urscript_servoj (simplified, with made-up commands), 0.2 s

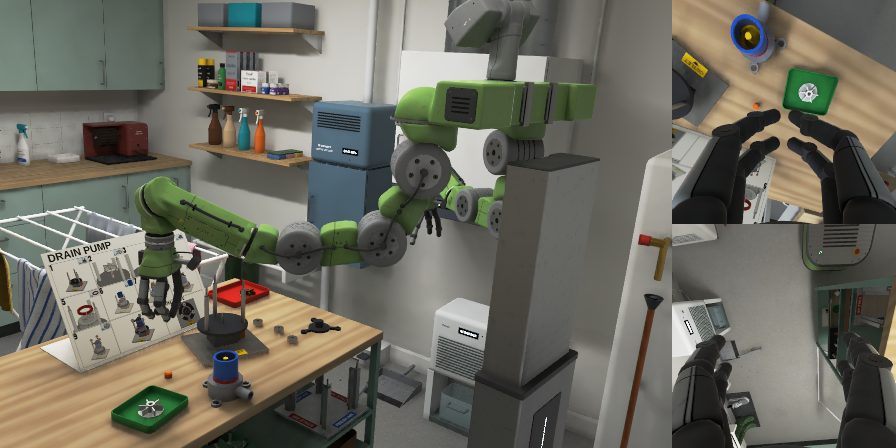R joints 27 -14 90 35 122 145 5, 465 -394 210, 0 0 -100, 0 100 0, 126, tips 18 -74 147, 18 74 147, -18 74 147, -18 -74 147. L joints 43 24 44 45 118 150 12, 470 561 207, 0 0 -100, -47 88 0, 8, tips 19 12 146, 18 -12 147, -18 -12 147, -18 12 146. Torso joints 847. Base. Camera -624 1213 759, 65 -71 -26, -73 -68 5
right: servoj([0.4742, -0.2360, 1.5695, 0.6094, 2.1352, 2.5302, 0.0894])
right: rq_move(0)
right: set_thumb([0.018, -0.074, 0.147])
right: set_index([0.018, 0.074, 0.147])
right: set_middle([-0.018, 0.074, 0.147])
right: set_ring([-0.018, -0.074, 0.147])
left: servoj([0.7549, 0.4193, 0.7725, 0.7906, 2.0595, 2.6252, 0.2181])
left: rq_move(239)
left: set_thumb([0.019, 0.012, 0.146])
left: set_index([0.018, -0.012, 0.147])
left: set_middle([-0.018, -0.012, 0.147])
left: set_ring([-0.018, 0.012, 0.146])
set_torso([0.847])
set_base([0.000, 0.000, 0.0000])

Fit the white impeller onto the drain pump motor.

right: servoj([0.4738, -0.2323, 1.5665, 0.6077, 2.1355, 2.5294, 0.0906])
left: servoj([0.8104, 0.4551, 0.5817, 0.9201, 2.1075, 2.5666, 0.6032])
set_base([0.000, 0.000, -0.0001])
